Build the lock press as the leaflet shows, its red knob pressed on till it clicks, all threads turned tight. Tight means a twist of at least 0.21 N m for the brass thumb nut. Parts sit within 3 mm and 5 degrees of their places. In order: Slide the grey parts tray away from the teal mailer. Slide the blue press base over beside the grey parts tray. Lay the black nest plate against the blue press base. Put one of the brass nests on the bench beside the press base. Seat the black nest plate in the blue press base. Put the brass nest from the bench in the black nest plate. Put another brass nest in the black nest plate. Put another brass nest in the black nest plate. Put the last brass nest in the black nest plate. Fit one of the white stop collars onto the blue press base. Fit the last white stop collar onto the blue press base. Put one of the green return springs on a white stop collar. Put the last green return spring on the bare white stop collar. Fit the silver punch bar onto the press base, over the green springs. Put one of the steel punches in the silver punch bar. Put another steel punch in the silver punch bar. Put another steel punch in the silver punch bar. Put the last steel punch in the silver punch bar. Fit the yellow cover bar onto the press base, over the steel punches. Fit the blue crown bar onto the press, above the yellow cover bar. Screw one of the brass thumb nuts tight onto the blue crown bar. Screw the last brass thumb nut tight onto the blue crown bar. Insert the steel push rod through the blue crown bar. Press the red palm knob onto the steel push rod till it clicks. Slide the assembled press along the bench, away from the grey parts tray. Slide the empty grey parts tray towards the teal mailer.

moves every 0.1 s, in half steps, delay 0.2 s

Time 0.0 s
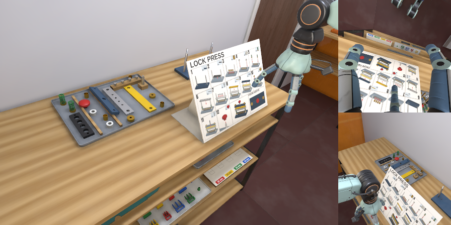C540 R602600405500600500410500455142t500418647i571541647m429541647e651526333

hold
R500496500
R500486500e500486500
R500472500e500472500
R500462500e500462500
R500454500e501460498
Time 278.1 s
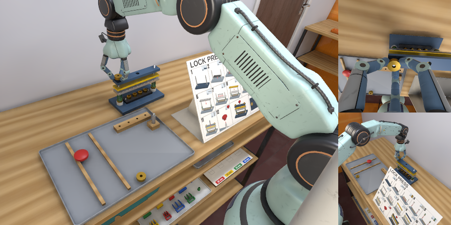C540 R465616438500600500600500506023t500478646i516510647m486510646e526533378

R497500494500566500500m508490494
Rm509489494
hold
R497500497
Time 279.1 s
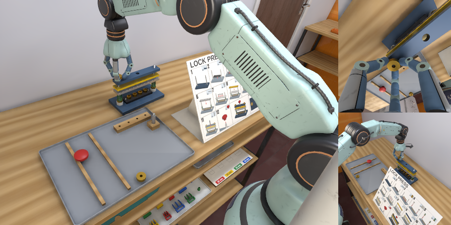C540 R465616438500600501586500449027t500476646i517511647m484511647e526532378

R500500500500492500500t500503500
R500500500500454500500t500503500i499500500
R500500500500414500500
R500500500500394500500
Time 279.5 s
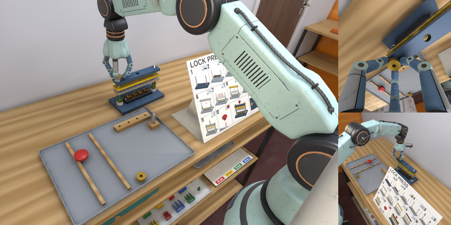C540 R465616437500600501593500463028t500476646i518512647m483511647e526532377

R500500500500390500500i499498499
R499500499500390500500
R499500499500390500500i498497499
R499500499500390500500
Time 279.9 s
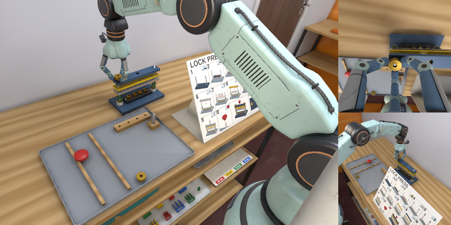C540 R465616438500600501595500532028t500477646i519513647m483511647e526532377

R499500499500390500500
R499500499500390500500i498494498
R499502499499390499500i498493498
R500502497499390499500
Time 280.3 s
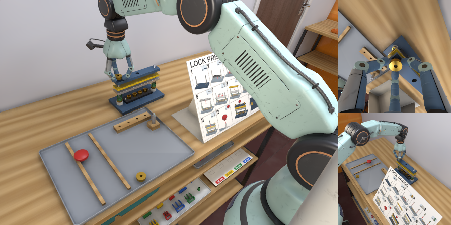C540 R465616438500600501531499595029t500477646i518514647m483511647e526532377

R500500497500388500500i498493498
R500500497500390500500i498492498
R500500497500390500500m501499499
R500500500500388500500
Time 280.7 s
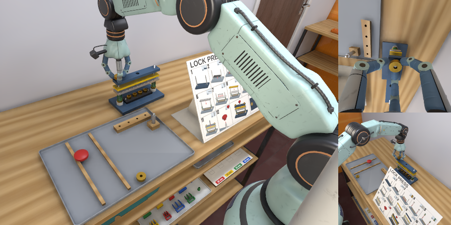C540 R465616438500600501451499587029t500477646i519509646m481511647e526532378

R500500500500392500500i497498499m504500499
R501500499500392500500
R500500497500390500500i497499499m505500499
R499500499501390499500i498500499m506500498
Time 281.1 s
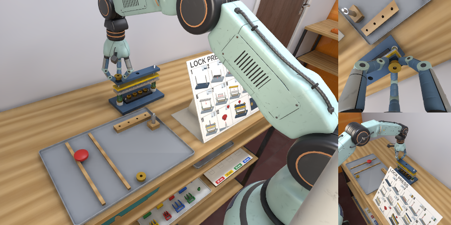C540 R465616438499600500403499522028t500477646i518508646m479511647e526532378

R499500499501390499500m507500498
R500500497500388500500i498501500
R501500499499388499500i499502500m507501498
R501500499500390500500i500502501m508501498
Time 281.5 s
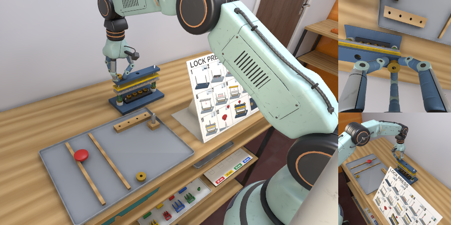C540 R465616438500600500412500453027t500477646i517508645m480510647e526532378

R499500499500390500500i501502501
R500500500501392499500m507499498
R500500500500392500500m504498498
R500500500500392500500m503498498
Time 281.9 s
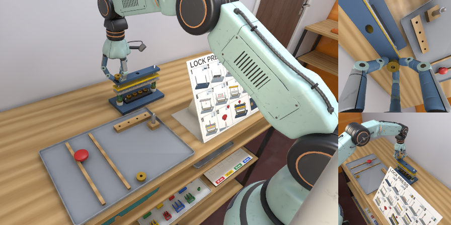C540 R465616437500600500487500401026t500476647i517510646m485512646e525533378

R500500500500398500500t500502499m502498499
R501500499500438500500m501498499
R500500500500478500500
R500500500t500503499m500498500
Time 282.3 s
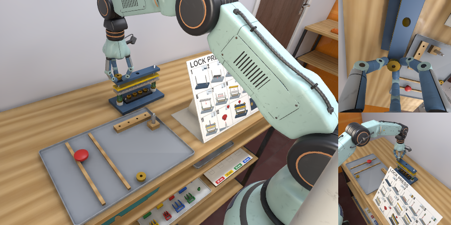C540 R465616437501600500551500414027t500476646i518511647m486511645e525533378

Rm500498500
Rt500502499i498498499
Rt500504498i494496497m504496498
R500500500500508500500t500504499i495496498
R500500500501546501500t500505499i495496498
